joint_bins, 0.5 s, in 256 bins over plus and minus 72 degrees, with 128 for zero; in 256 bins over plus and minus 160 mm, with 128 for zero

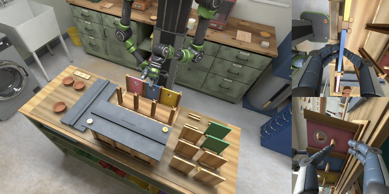R joints -82 -20 69 -132 -98 -69, 324 -59 72, 100 0 -2, -2 -34 -94, 39, tips 0 -29 145, 12 28 147, -12 28 146. L joints -32 -11 131 -20 -85 -153, 391 69 171, 0 0 -100, 100 0 0, 1, tips 0 11 144, 12 -8 145, -12 -8 145. Torso joints 746. Base. Camera 1062 286 936, -58 -23 -78, -41 91 4

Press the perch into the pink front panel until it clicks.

141 130 125 119 133 135 79 128 128 128 128 128 128 128 128 128 128 128 128 128 128 128 0 128 128 128 128 128 128 128 128 128 128 128 128 128
